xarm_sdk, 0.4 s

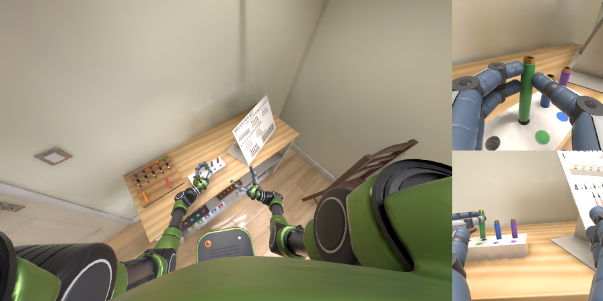R 444 -162 107, 85 45 26, 47 -88 0, 126, tips 0 -75 146, 12 74 147, -12 74 147. L 546 53 100, 96 -29 0, -29 -96 -1, 8, tips 0 12 144, 12 -12 146, -12 -13 146. Base. Camera 101 -11 940, 54 -8 -84, -15 -99 0
right.set_servo_cartesian([444.4, -161.6, 107.3, -0.4, -75.0, -151.6])
right.set_gripper_position(850)
right.move_thumb(0.0, -74.9, 145.6)
right.move_index(11.5, 73.7, 146.7)
right.move_middle(-11.5, 73.7, 146.7)
left.set_servo_cartesian([545.6, 53.0, 99.8, -123.1, -89.6, -74.0])
left.set_gripper_position(54)
left.move_thumb(0.0, 12.3, 144.1)
left.move_index(11.5, -12.5, 146.1)
left.move_middle(-11.5, -13.1, 146.1)
base.move(0.0, 0.0, 0.0)

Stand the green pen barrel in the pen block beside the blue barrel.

right.set_servo_cartesian([444.7, -161.6, 107.2, -0.2, -75.0, -151.8])
right.move_thumb(0.0, -74.8, 145.6)
right.move_index(11.5, 73.6, 146.8)
right.move_middle(-11.5, 73.6, 146.8)
left.set_servo_cartesian([547.1, 52.7, 91.7, -135.9, -89.5, -61.2])
left.set_gripper_position(0)
left.move_thumb(0.0, -0.4, 138.4)
left.move_index(11.5, -2.4, 141.8)
left.move_middle(-11.5, -0.7, 140.6)
base.move(-0.1, -0.1, 0.0)
